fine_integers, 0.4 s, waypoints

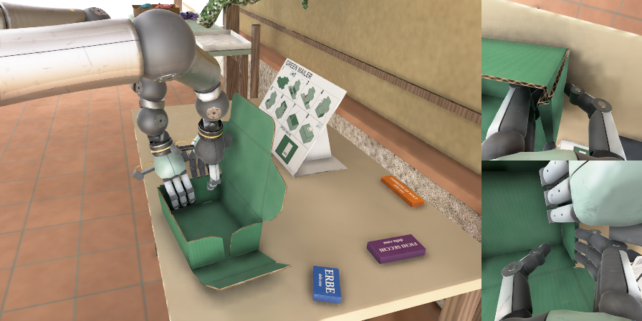R 567 84 94, 0 25 -97, -6 97 25, 38, tips 0 -27 145, 23 29 146, 0 28 147, -23 28 147. L 503 111 26, 22 -17 -96, -3 98 -18, 3, tips 0 11 143, 23 -10 144, 0 -10 146, -23 -10 146. Base. Camera 300 -792 631, 34 82 -47, 93 -38 1
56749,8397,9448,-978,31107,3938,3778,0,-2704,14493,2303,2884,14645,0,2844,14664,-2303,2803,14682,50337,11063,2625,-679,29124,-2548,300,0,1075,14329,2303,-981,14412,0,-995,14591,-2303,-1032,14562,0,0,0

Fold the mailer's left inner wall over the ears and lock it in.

57062,8618,9227,-969,31140,3907,2939,0,-2804,14493,2303,1881,14725,0,1911,14666,-2303,1971,14684,50638,11168,2390,-687,29135,-2561,53,0,-1124,13230,2303,664,13567,0,495,13887,-2303,602,13774,9,-5,2
